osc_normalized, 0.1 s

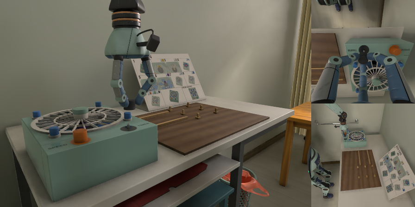R 377 278 162, -2 2 -100, 51 86 1, 22, tips 0 -19 146, 17 10 146, -16 9 147. Base. Camera -21 526 255, 76 -62 -22, -63 -77 -2

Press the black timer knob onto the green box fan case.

[0.001, 0.005, -0.031, 0.000, 0.000, 0.000, 0.90, 0.000, 0.000, 0.000, 0.000, 0.000, 0.000, 0.000, 0.000, 0.000, 0.000, 0.000, 0.000]
